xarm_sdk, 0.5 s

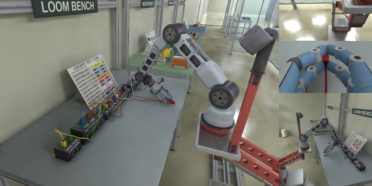R 594 -198 58, -82 -4 -58, -4 100 0, 0, tips 18 -4 147, 18 7 147, -18 9 147, -18 -8 147. Base. Camera 420 1015 679, 28 -86 -44, -94 -33 4
arm.set_servo_cartesian([594.0, -197.8, 58.4, -179.6, -54.8, -178.1])
arm.set_gripper_position(0)
arm.move_thumb(18.4, -3.7, 146.8)
arm.move_index(18.4, 6.8, 147.2)
arm.move_middle(-18.4, 8.7, 147.5)
arm.move_ring(-18.4, -8.5, 147.1)
base.move(0.0, 0.0, 0.0)

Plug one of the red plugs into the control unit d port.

arm.set_servo_cartesian([596.4, -195.6, 65.3, -179.9, -54.5, -177.8])
arm.move_thumb(18.4, 8.7, 140.8)
arm.move_index(18.4, -12.3, 138.2)
arm.move_middle(-18.4, -11.2, 138.4)
arm.move_ring(-18.4, 10.5, 138.2)
